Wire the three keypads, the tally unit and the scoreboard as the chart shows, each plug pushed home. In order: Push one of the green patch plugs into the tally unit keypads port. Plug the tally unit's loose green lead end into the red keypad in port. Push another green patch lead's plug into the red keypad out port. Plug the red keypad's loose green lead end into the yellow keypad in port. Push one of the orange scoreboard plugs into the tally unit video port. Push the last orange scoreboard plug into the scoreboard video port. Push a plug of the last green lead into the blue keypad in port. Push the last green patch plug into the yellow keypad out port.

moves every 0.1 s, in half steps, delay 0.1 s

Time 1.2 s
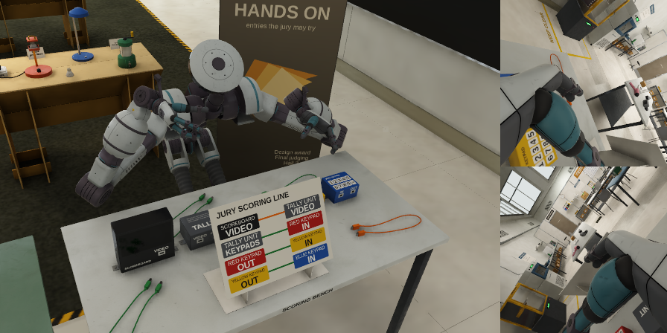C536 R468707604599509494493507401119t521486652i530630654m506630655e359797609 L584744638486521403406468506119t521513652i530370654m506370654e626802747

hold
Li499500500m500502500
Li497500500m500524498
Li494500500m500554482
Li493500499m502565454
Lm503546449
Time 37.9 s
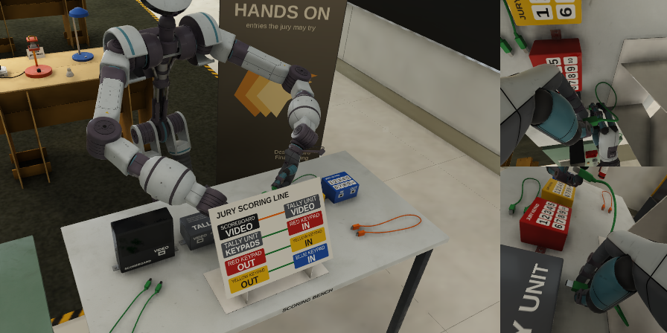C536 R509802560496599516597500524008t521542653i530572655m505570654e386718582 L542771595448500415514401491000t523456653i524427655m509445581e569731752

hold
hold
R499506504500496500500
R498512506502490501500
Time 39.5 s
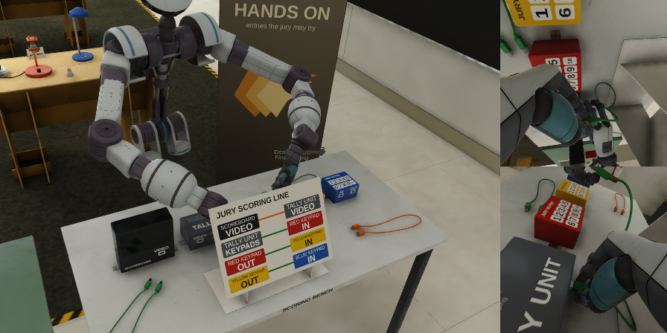C536 R507805564493598517595501533008t521542653i530572655m505570654e386720582 L542771595448500415514401491000t523456653i524427655m509445581e569731752

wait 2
R495502509
R493502515
R490502518
R490502518
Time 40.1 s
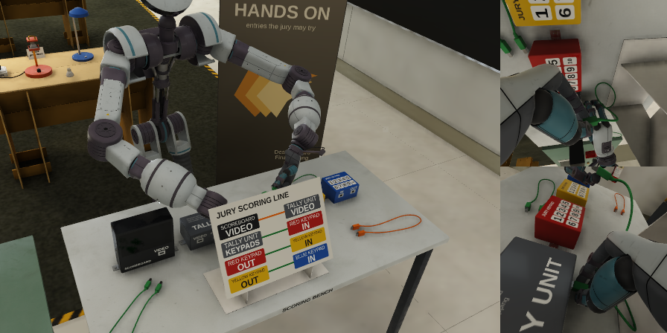C536 R506805564493598517595501532008t521543653i529572655m505570654e386720582 L542771595448500415514401491000t523456653i524427655m509445581e569731752

R490504518502498501500
R487504519
R487504521
R487502521
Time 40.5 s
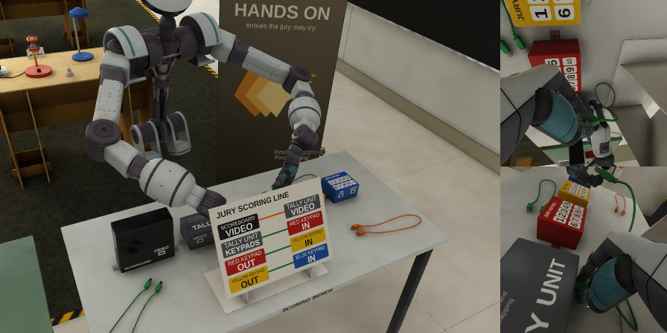C536 R506805565494598517595500532008t519543653i529572655m505571655e384720582 L542771595448500415514401491000t523456653i524427655m509445581e569731752

R486504523
R487502519
hold
hold
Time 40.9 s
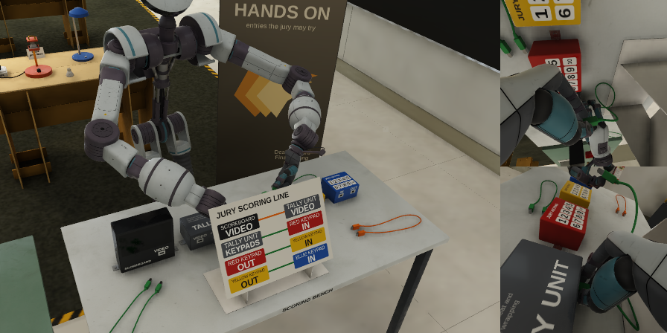C536 R505805567494598517595500532008t518544653i529573656m504572655e383720582 L542771595448500415514401491000t523456653i524427655m509445581e569731752

hold
hold
R494502506 L496494505
R498502499 L494494506498498499500
R499502497t505515495i500488495m501494497 L494494506
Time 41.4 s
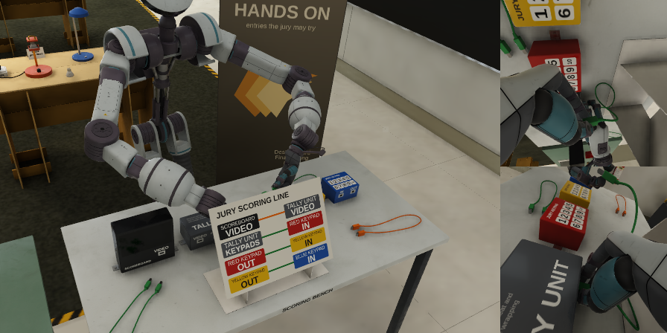C536 R505805567494598517595500533008t518544653i530573655m504572655e383720582 L542771595448500415514401491000t523456653i524427655m509445581e569731752

R499502497t503500499i500501498m501504499
Rt502490500i500509499m500510499
R498498499t502488501i500510500m501511500
R503474499t501489501i500509500
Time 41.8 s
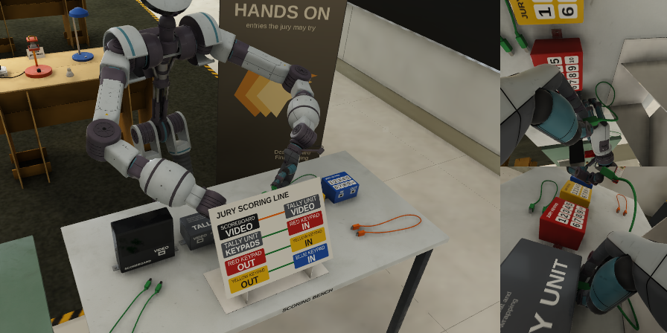C536 R505806566493598518594501533012t520543652i530575655m505575654e385720582 L541770596449499414514401492000t523456653i524427655m509445581e569731753

R509448499t500496500i500503500m501503500
R525424502499498502500
R542416508501498503500t500501500
R562416516503496505500
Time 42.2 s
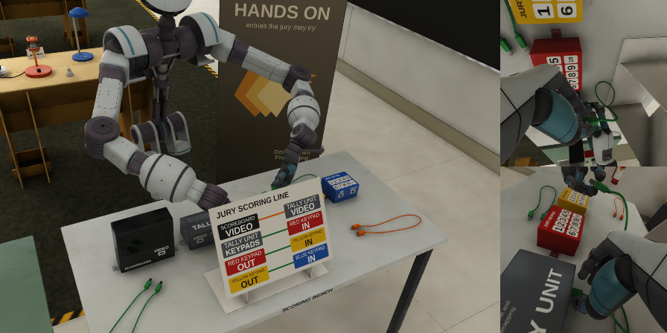C536 R507797566493598517594501533031t521532653i530584654m506584654e385716581 L541770596449499414514401492000t523456653i524427655m509445581e569731753

R577422521504496508500
R586426527503494509500
R588428527503494509500
R586430527504494508500
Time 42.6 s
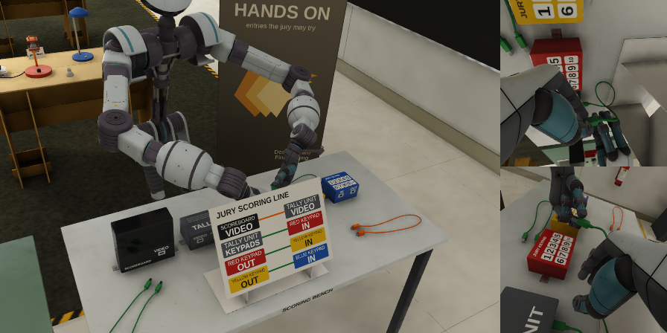C536 R521781570488597519593504536031t521533653i530583654m506584654e399708582 L541771596449499414514401492000t523456653i524427655m509445581e569731753

R582432527504496508500
R573440527504496508500
R567446527502496507500
R558458530503496505500
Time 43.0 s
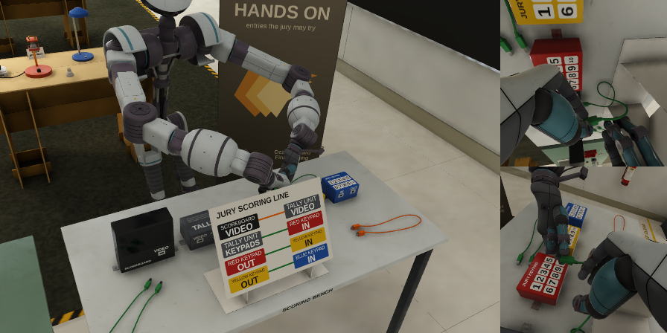C536 R537767575482596521591509539031t521533653i530583654m506584654e419702587 L541770596449499414514401492000t522456653i524427655m509445581e569731753

R549468531501496504500
R528488530
R509504528501498503500
R498510518
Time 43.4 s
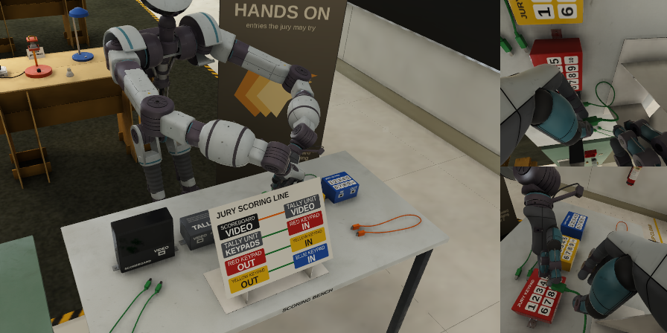C536 R547760581478595522590511542031t521533653i530583654m506584654e431699592 L542770596449499414514401492000t522456653i524427655m509445581e569731753

hold
hold
hold
hold
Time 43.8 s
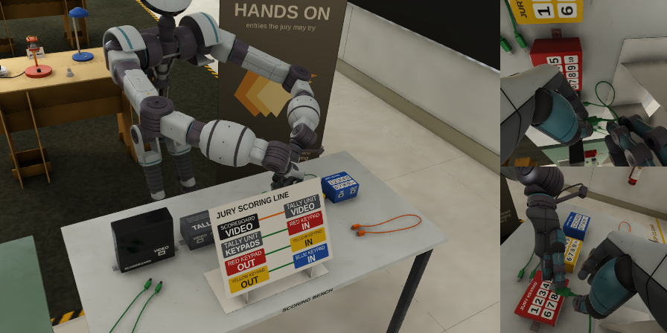C536 R546761583477595522590512542031t521533653i530583654m506584654e431699592 L541770596449499414514401492000t522456653i524427655m509445581e569731753

hold
R489510507497510497500
R478520514496520494500 L500500500
R470528520496522494500
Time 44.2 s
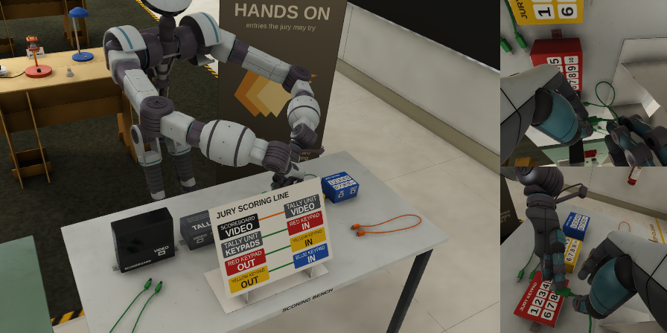C536 R546762584478595522591511541031t521533653i530583654m506584654e429699591 L542770596449499414514401492000t522456653i524427655m509445581e569731753

R474526521499516496500t500502500i500499500m500499500
R484524518499510497500t500505500i500496500m500495500
R491522514i500496500
Rt500505500i500495500m500495500
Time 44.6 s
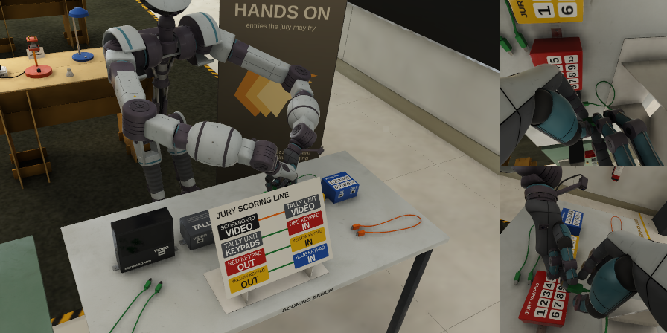C536 R541767588484596522595509529027t521535653i530582654m506582654e416700586 L541770596449500414514401492000t522456653i524427655m509445581e569731753

Rt500504500i500495500m500495500
Rt500504500i500495500m500495500
R498500499t500504500i500495500m500495500
Rt500504500i500499500m500495500
